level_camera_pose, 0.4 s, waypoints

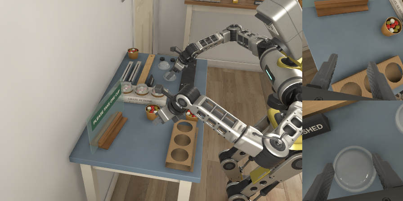R 125 874 1414, -53 84 15, 27 0 96, 64. L 50 695 809, -36 82 44, 71 -6 70, 50. Base. Camera 909, 1 60 80, 100 -2 0
R531719604447584515527500596064 L513674452464582544571494570050 B500500500

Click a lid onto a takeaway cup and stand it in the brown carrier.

R527706588446584506511500599060
